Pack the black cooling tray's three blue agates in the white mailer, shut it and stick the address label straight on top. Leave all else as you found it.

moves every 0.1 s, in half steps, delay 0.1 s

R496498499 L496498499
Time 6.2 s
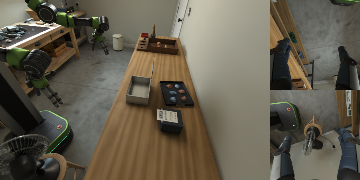C541 R391618366500600500590500456126t500425646i512574647m488574647e324536363 L427618511500600500410500544126t500575645i512426647m488426647e360545481

hold
hold
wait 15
R499496491501504496500t500501500i500499500m500499500 L498498499500494496500t500499500i500501500m500501500
R520496448506526479500t500509500i500491500m500491500 L507504503492468476500t500491500i500509500m500509500
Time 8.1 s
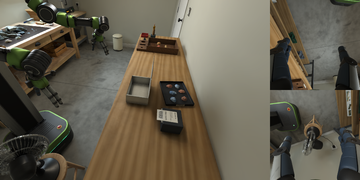C541 R391618366500600500590500456126t500425646i512573647m488573647e324536363 L427618511500600500410500543126t500575645i512426647m488426647e360545482

R544494395513552460500t500512500i500488500m500488500 L518508504483436453500t500488500i500512500m500512500
R552482351516572446500t500511500i500489500m500489500 L521500508478412440500t500489500i500511500m500511500
R547468330518580441500t500510499i500490499m500490499 L518486509472400438500t500489500i500511500m500511500
R532452324516580440500t500511500i500489500m500489500 L511468511465396444500t500489500i500511500m500511500
R518442323515578444500t500511500i500489500m500489500 L502454511459394450500t500489500i500511500m500511500
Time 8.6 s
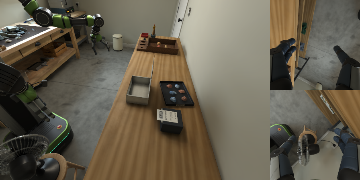C541 R402614337536593502555481419097t500442646i512556647m488556647e310546349 L432617512540592497410539482097t500558646i512443647m488443647e346554484

R501430327512574445500t500512500i500488500m500488500 L494440511450396458500t500489500i500511500m500511500
R487422331512570447500t500511497i500489496m500489496 L485430507444400462500t500489498i500511497m500511497
R470416337511568449500t500511493i500489492m500489492 L472418500435404467500t500489494i500511493m500511493
R455410340510564450500t500512487i500487486m500487486 L460408492429410473500t500488488i500512487m500512487
R439406349511562453500t500509494i500496499m500496499 L451396482420418479500t500489490i500507494m500507494
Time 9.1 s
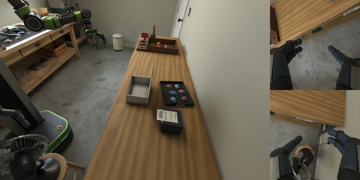C541 R401599304563576485503478402065t500458642i512540642m488540642e296553343 L430604514563578502456538418065t500542642i512460642m488460642e331560483

R428402355511560455500t500513497i500492499m500492499 L447394476422428481500t500488497i500508499m500508499
R416400366511558455500t500503494i500497494m500497494 L459422478443454487500t500496493i500503494m500503494
R412404381508554456500t500507497i500493496m500493496 L477460487469478492500t500494498i500506497m500506497
R436432420505536470500t500496497i500503497m500503497 Lt500503496i500498496m500498496
R467466462t500500499i500501500m500501500 Lt500499498i500501499m500501499
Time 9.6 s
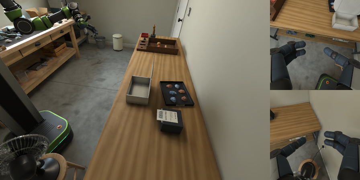C541 R384576272574554459454495411044t500470633i512531635m488531635e278559343 L422587510571571497495500400044t500530632i512469634m488469634e317564477

R491488490500506496500t500508495i500494497m500494497 Lt500491495i500507497m500507497
Rt500500499i500500499m500500499 Lt500499499i500501499m500501499
R497500501t500507496i500494496m500494496 Lt500504499i500498498m500498498
R497500501t500494500i500503498m500503498
Ri500503498m500503498
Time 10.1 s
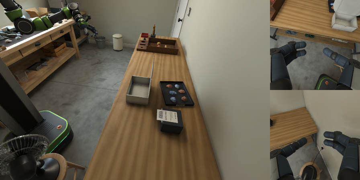C541 R384575270573552457452495412038t500473629i512528632m488528632e277559343 L423588510571571497495500400043t500530630i512470632m488470632e317563477

R496498500 L496496500
Rt500497500 L496496500
L496498500
hold
hold
hold
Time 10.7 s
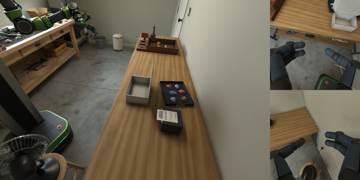C541 R383575270573552457452495412048t500467630i512532631m488532631e277559343 L422588510571571497495500400048t500533629i512468631m488468631e317564477

R496502500 L497500501
R497512501e500514500 L497512501e500514500
R497528501e500530500 L497528501e500530500
R497546501e500546500 L498546499e500546500
R497560501e500552500 L498558499e498552499
R498562499e500554500 L498562499e498554499
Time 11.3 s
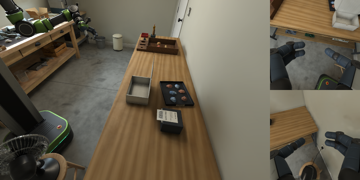C541 R383580271573552457452495412048t500467630i512532631m488532631e277563343 L422593510571571497495500400048t500533629i512468631m488468631e317568477

R498558499e500554500 L497558501e500554500
R498554499e500554500 L497554501e500554500
R497550501e500554500 L497552501e500554500
R497550501e500554500 L498550499e500554500
R497550501e500552500 L498550499e500554500
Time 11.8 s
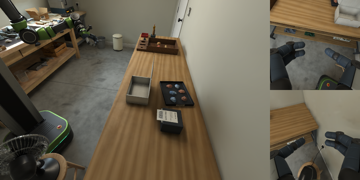C541 R383593270573552457452495412048t500467630i512532631m488532631e277575343 L422606510571571497495500400048t500533629i512468631m488468631e317579477

R498546499e501552498 L498544499e502552501
R498532499e503544499 L497532501e502546501
hold
hold
hold
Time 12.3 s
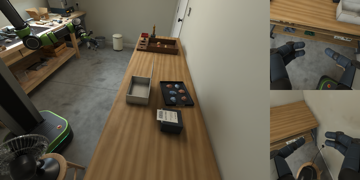C541 R383601270573552457452495412048t500467630i512532631m488532631e277585343 L422613510571571497495500400048t500533629i512468631m488468631e317590477

hold
hold
L498500499
B503504498
B506510496
B510516494
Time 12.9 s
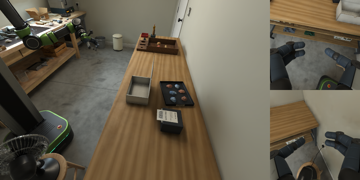C541 R383601270573552457452496413048t500467630i512532631m488532631e278585343 L423613510571571496495500400048t500533629i512468631m488468631e318590477

B514521492
B518527489
B521532486
B524536485
B527541483
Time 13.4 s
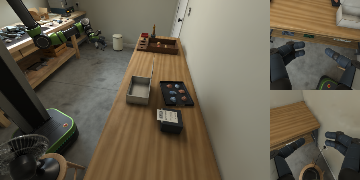C541 R393601274571552453448495415048t500467630i512532631m488532631e291585352 L443613512570571493490500400048t500533629i512468631m488468631e337590484

B530545482
B532549480
B535552478
B537555477
B538557476
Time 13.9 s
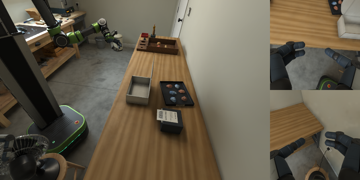C541 R408601281568552448441495419048t500467630i512532631m488532631e313585366 L477613514570571488483500402048t500533629i512468631m488468631e369590494

B539559476
B541560475
B542561475
B541561474
B541561474
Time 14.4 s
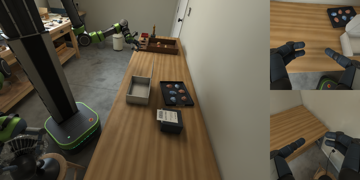C541 R429601286562552442434495425048t500467630i512532631m488532631e341585380 L519614512568571481474500404048t500533629i512468631m488468631e409590502

B541561474
B540559475
B538557476
B537555478
B535553479
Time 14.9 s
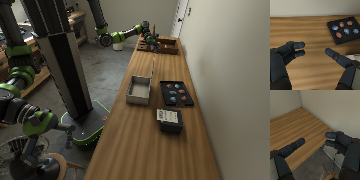C541 R448601290557552437428495431048t500467630i512532631m488532631e369585391 L559614507566571475465500406048t500533629i512468631m488468631e448590507

B533549480
B530545481
B528541482
B524537484
B521532487
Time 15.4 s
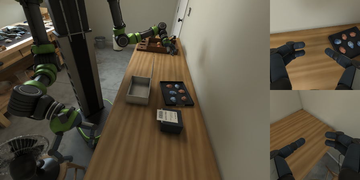C541 R463601291552552433423495436048t500467630i512532631m488532631e391585398 L588614500564571471459500409048t500533629i512468631m488468631e478590508

B518527489
B514522491
B510517493
B507511496
hold
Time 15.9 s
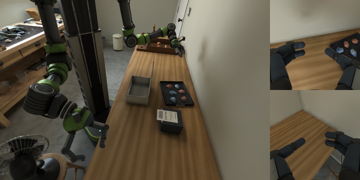C541 R470601292550552431421495439048t500467630i512532631m488532631e402585401 L601614497563571469456500410048t500533629i512468631m488468631e491590508

hold
hold
hold
hold
hold
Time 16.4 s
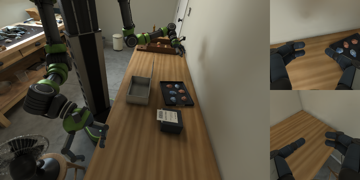C541 R470601292550552431421496439048t500467630i512532631m488532631e402585401 L601613496564571469456500410048t500533629i512468631m488468631e492590508

hold
hold
hold
hold
L479490454502498507500
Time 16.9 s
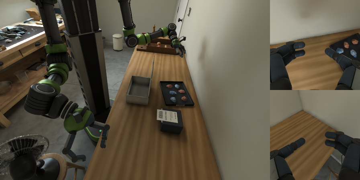C541 R470601292550552431421495439048t500467630i512532631m488532631e402585401 L601614496563571469456500410048t500533629i512468631m488468631e492590508

L462486407505496515500
L449492370508492524500
L446506360507488533500
L443526361507486539500
L446540364507484543500
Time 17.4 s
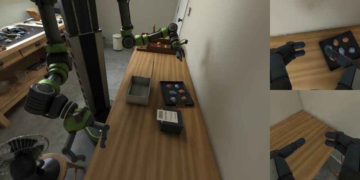C541 R470601292550552431421495439048t500467630i512532631m488532631e402585401 L593614475553581475461497408048t500533629i512468631m488468631e487590504

L451554370509484544500
L453564375510484547500
L453576380512484547500
L456584383514484548500
L458594390518486548500
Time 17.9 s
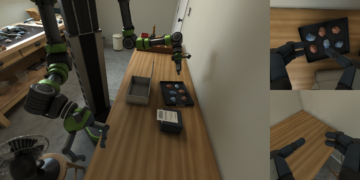C541 R470601292550552431421495439048t500467630i512532631m488532631e402585401 L581630444521597489476495403048t500533629i512468631m488468631e493589497

L465594401522490545500
L473568434516496532500
L487532467509498516500
L494508493
hold
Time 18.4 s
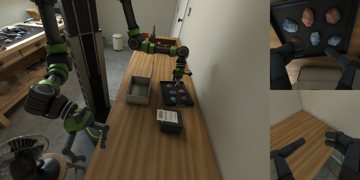C541 R470601292550553431421495439048t500467630i512532631m488532631e402585401 L576643431500600501481501402048t500533629i512468631m488468631e503586489

hold
hold
hold
L502500501
L503500499
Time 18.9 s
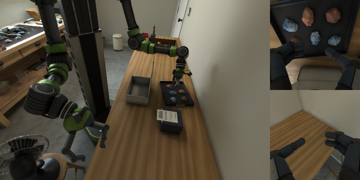C541 R470601292550552431421495439048t500467630i512532631m488532631e402585401 L576643431500600500481500402048t500533629i512468631m488468631e503586489

L502498501
hold
L499498502
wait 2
L498528499
L499558497
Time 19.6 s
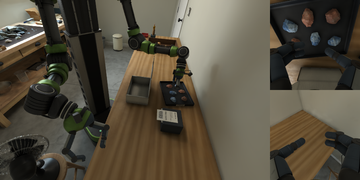C541 R470601292550552431421495439048t500467630i512532631m488532631e402585401 L576643431500600500481500402048t500533629i512468631m488468631e503586489

L498576499
L500572500
L499558502
L497544501
L497530501
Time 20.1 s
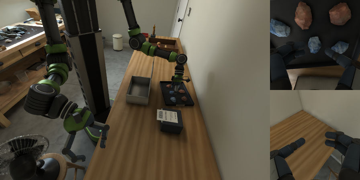C541 R470601292550552431421495439048t500467630i512532631m488532631e402585401 L577657431500600500481500402048t500533629i512468631m488468631e505585488

L497520501
L499512502
hold
hold
L499504502
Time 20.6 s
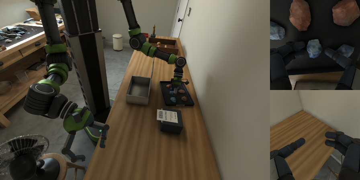C541 R470601292550552431421496439048t500467630i512532631m488532631e402585401 L576660430500600500481500402047t500533629i512468631m488468631e505585488

Lt500501501
Lt500496501i500504500m500504500
L499500502i500505500m500505500
L499496502t500496501i500505500m500505500
Lt500496501i500505500m500505500
Lt500495500i500505500m500505500
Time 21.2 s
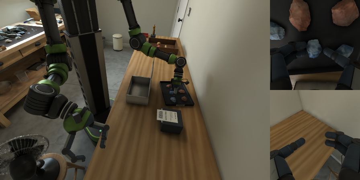C541 R470601292550552431421495439048t500467630i512532631m488532631e402585401 L577660430500600500481500402039t500529629i512473631m488472631e505585488

Lt500495500i500505500m500505500
Lt500495500i500505500m500505500
Lt500499500i500501500m500501500
Lt500496498i500502499m500502499
L499498502
Lt500495498i500504499m500504499
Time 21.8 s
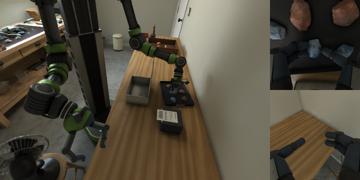C541 R470601292550552431421495439048t500467630i512532631m488532631e402585401 L577660430500600500481500402031t500525629i512477631m488477631e505585488

Lt500497499
L497498501
L497498501i500503499m500503499
hold
L499498502
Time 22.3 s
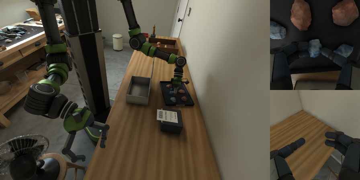C541 R470601292550552431421495439048t500467630i512532631m488532631e402585401 L576660430500600500481500402028t500523629i512478631m488478631e505585488

L499496502
hold
Lt500497500i500503499m500503499
Lt500497499
Lt500496499i500504499m500504499
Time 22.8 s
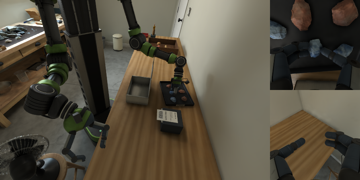C541 R470601292550552431421495439048t500467630i512532631m488532631e402585401 L577659431500600500481500402027t500523629i512479630m488479631e505585488

L497498501t500495498i500505498m500505498
L497496501
Lt500494498i500505498
L499496502t500493497i500506497m500506497
hold
L499496502
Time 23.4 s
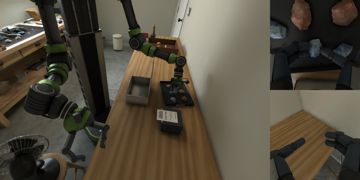C541 R470601292550552431421495439048t500467630i512532631m488532631e402585401 L576659431500600500481500402026t500522629i512479630m488479630e505585488

Lt500491496i500507497m500507497
hold
L499496502
L500494500t500490495i500509496m500508496
L500488500
L499482502
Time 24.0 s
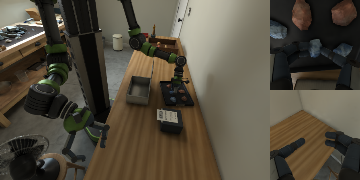C541 R470601292550552431421495439048t500467630i512532631m488532631e402585401 L576658431500600500481500402026t500522629i512479630m488479630e505585488

L497474501
L497466501
L497452501
L499442502
L499438502
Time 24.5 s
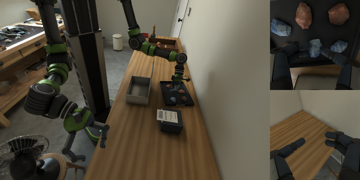C541 R470601292550552431421495439048t500467630i512532631m488532631e402585401 L576651430500600500481500402026t500522629i512479630m488479630e503586489

L499442502
L499460502
hold
hold
hold
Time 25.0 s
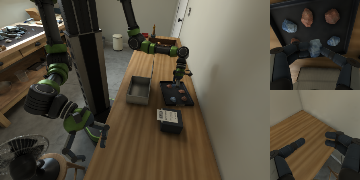C541 R470601292550552431421495439048t500467630i512532631m488532631e402585401 L576643431500600500481500402026t500522629i512479630m488479630e503586489

hold
L489450483492506486500
L479402464483510472500
L469366452477514464500
L461358449476514461500
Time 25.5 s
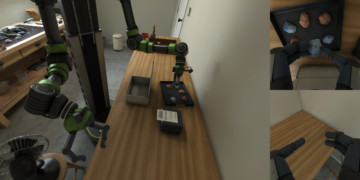C541 R470601292550552431421495439048t500467630i512532631m488532631e402585401 L574630425513599493476496403026t500522629i512479630m488479630e498588491

L454358451475514463500
L446362452477514466500
L434368454476514467500
L423374454477516470500
L409386459476516472500
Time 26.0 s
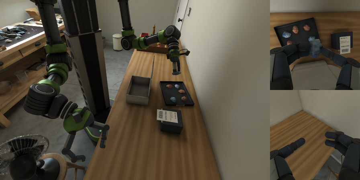C541 R470601292550552431421495439048t500467630i512532631m488532631e402585401 L563600414536589473464487408026t500522629i512479630m488479630e488590494

L396396465478516474500
L380414472478516479500
L367432478480516484500
L357458487483518489500
L352484496488518493500
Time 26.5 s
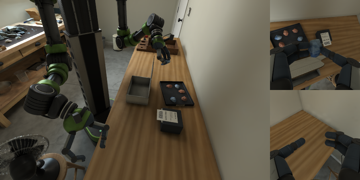C541 R470601292550552431421495439048t500467630i512532631m488532631e402585401 L537582407545578456451481415026t500522629i512479630m488479630e476591503

L354518507494518498500
L361546516502516501500
L381578526509512504500
L404602534513508505500
L438624541518500504500
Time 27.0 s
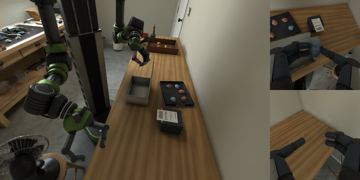C541 R470601292550552431421495439048t500467630i512532631m488532631e402585401 L511591409541578452442482420026t500522629i512479630m488479630e469590519

L469636544520494503500
L501640543523486500500
L529638541523480500500
L554632538522474500500
L566620534517472500500
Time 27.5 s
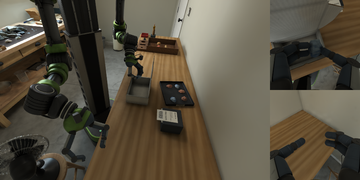C541 R470601292550552431421495439048t500467630i512532631m488532631e402585400 L508620418543585469449494414026t500522629i512479630m488479630e467586532

L551582523511480500500
L527540514506490500500
hold
hold
hold
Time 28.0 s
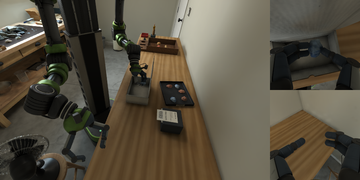C541 R470601292550552431421495439048t500467630i512532631m488532631e402585401 L516634422545587480459500409026t500522629i512479630m488479630e465587530

hold
Lt500490496m500509496
L504516500
L513546499
L515574499
L511586500
L504584501
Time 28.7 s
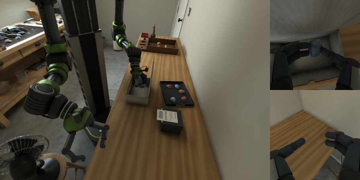C541 R470601292550552431421495439048t500467630i512532631m488532631e402585400 L518642422545587480459500409026t500522629i512479630m488479630e465587528

L499574502
L499558502
L499542502
L499526502
L499514502
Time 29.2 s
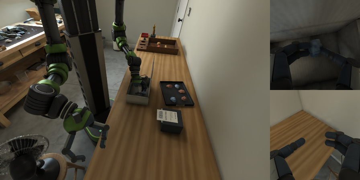C541 R470601292550552431421495439048t500467630i512532631m488532631e402585400 L518656421545587480459500409026t500522629i512479630m488479630e466588526

hold
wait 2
Lt500493497i500507497m500507497
Lt500497499i500503499m500502499
Lt500501500i500499500m500499500
Lt500502500i500498500m500498500
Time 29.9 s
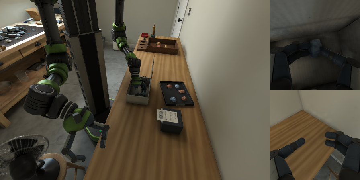C541 R470601292550552431421495439048t500467630i512532631m488532631e402585400 L518658421545587480459500409026t500522629i512479631m488479630e466588525

Lt500504500i500496500m500496500
Lt500507500i500493500m500493500
Lt500509500i500491500m500491500
hold
hold
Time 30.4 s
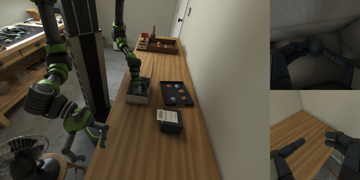C541 R470601292550552431421495439048t500467630i512532631m488532631e402585400 L518657421545587480459500409042t500531629i512471631m488471631e466588525

hold
Lm500499500
hold
L499492502
L499450502
L497404501
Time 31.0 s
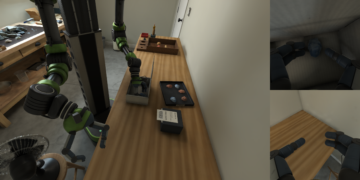C541 R470601292550552431421495439048t500467630i512532631m488532631e402585400 L518655421545587480459500409047t500533629i512468631m488468631e466588526

L485378494501506498500
L467380485501516496500
L439400469500532494500
L416420451501544492500
L402436436502554490500
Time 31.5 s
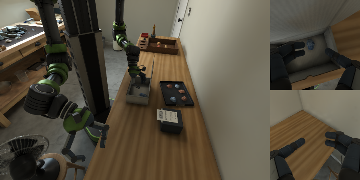C541 R470601292550552431421495439048t500467630i512532631m488532631e402585400 L510632416545585473445502416047t500533629i512468631m488468631e468587528

L399444423502560490500
L408446410502562488500
L424446396503562486500
L456448385506560483500
L493452378511556483500
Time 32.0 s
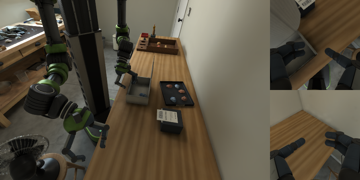C541 R470601292550552431421495439048t500467630i512532631m488532631e402585400 L492620396538582457415511448047t500533629i512468631m488468631e475591513

L538462382515548484500
L576472394516540487500
L605484414518532492500
L624494431521524495500
L636504451523518500500
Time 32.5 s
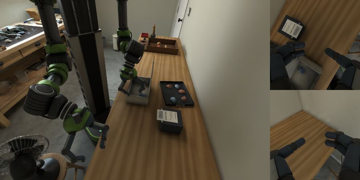C541 R470601291550552431421496439048t500467630i512532631m488532631e402585401 L507615373532584457406524477047t500533629i512468631m488468631e482588481

L642510468526514504500
L645518484527510508500
L644522497529506513500
L643530513531502520500
L638532531534500523500
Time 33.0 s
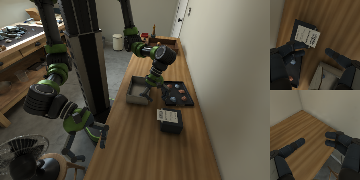C541 R470601292550552431421496439048t500467630i512532631m488532631e402585401 L535619369524593471403522489047t500533629i512468631m488468631e496580464

L630536551534496528500
L619538570534492530500
L603542590528486528500
L586546605523482524500
L570552616515480516500
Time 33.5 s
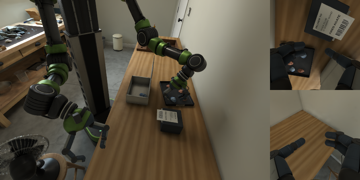C541 R470601292550552431421495439048t500467630i512532631m488532631e402585401 L563629385503600496401502486047t500533629i512468631m488468631e521563454

L556556624507478509500
L541562629504474501500
L529562622501474496500
L517544585501482496500
L506522545501490498500
